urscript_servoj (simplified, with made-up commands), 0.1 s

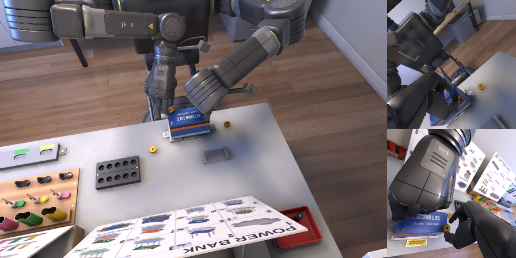R joints 129 18 -103 124 83 -96 129, 415 -53 116, 0 0 -100, 89 -46 0, 12, tips 15 28 124, 16 65 125, 7 45 62, -11 43 56, -22 42 51. L joints 115 11 -102 71 136 -110 -125, 456 52 115, 0 0 -100, 99 -12 0, 12, tips 14 -28 124, 15 -65 125, 6 -45 62, -10 -43 56, -22 -42 51. Torso joints 173. Base. Camera 899 -52 669, -57 8 -82, 19 98 -3
right: servoj([2.2590, 0.3228, -1.7960, 2.1628, 1.4456, -1.6777, 2.2536])
right: rq_move(223)
right: set_thumb([0.015, 0.028, 0.124])
right: set_index([0.016, 0.065, 0.125])
right: set_middle([0.007, 0.045, 0.062])
right: set_ring([-0.011, 0.043, 0.056])
right: set_little([-0.022, 0.042, 0.051])
left: servoj([2.0131, 0.1984, -1.7816, 1.2335, 2.3775, -1.9137, -2.1882])
left: rq_move(223)
left: set_thumb([0.014, -0.028, 0.124])
left: set_index([0.015, -0.065, 0.125])
left: set_middle([0.006, -0.045, 0.062])
left: set_ring([-0.010, -0.043, 0.056])
left: set_little([-0.022, -0.042, 0.051])
set_torso([0.173])
set_base([0.000, 0.000, 0.0000])

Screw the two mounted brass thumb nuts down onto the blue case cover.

right: servoj([2.2442, 0.4753, -1.7797, 2.2663, 1.2984, -1.4827, 1.8666])
right: rq_move(215)
right: set_thumb([0.015, 0.026, 0.124])
right: set_index([0.015, 0.067, 0.125])
right: set_middle([0.007, 0.044, 0.068])
right: set_ring([-0.011, 0.041, 0.062])
right: set_little([-0.021, 0.039, 0.054])
left: servoj([2.0194, 0.3070, -1.7845, 1.2998, 2.4677, -1.7214, -1.8636])
left: rq_move(219)
left: set_thumb([0.015, -0.027, 0.124])
left: set_index([0.015, -0.067, 0.125])
left: set_middle([0.006, -0.042, 0.067])
left: set_ring([-0.010, -0.041, 0.062])
left: set_little([-0.021, -0.040, 0.056])
set_torso([0.174])
set_base([0.000, 0.000, 0.0003])
